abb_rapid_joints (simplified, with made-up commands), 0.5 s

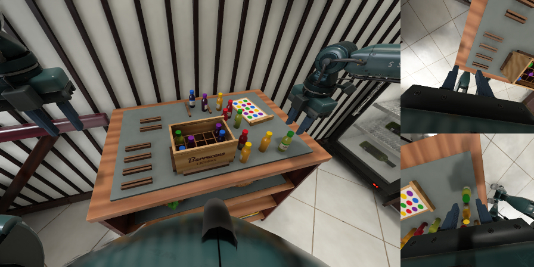R joints 116 46 -122 91 -72 78 -71, 501 -269 136, 0 0 -100, -94 -34 0, 40. L joints 126 78 -103 122 -71 105 -110, 336 335 233, 0 -1 -100, 42 -91 1, 40. Torso joints 387. Base. Head 5 45. Camera 110 7 467, 70 6 -71, 9 -100 0
T_ROB_R: MoveAbsJ [115.9,45.7,-121.7,91.4,-72.1,77.7,-71.0], v10, fine, tool0;
T_ROB_R: g_MoveTo 39.6;
T_ROB_L: MoveAbsJ [126.0,78.0,-102.9,121.7,-71.2,104.7,-109.7], v10, fine, tool0;
T_ROB_L: g_MoveTo 39.6;
Set_torso [387.1];
Set_base [0.0,0.0,0.0];
Set_head [5.0,45.1];

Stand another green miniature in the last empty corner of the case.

T_ROB_R: MoveAbsJ [114.3,45.5,-122.0,91.3,-73.0,76.3,-70.9], v30, fine, tool0;
T_ROB_R: g_MoveTo 30.4;
T_ROB_L: MoveAbsJ [126.0,77.7,-102.9,121.8,-71.4,104.8,-109.4], v10, fine, tool0;
Set_base [-0.1,0.1,0.0];
Set_head [4.9,45.1];
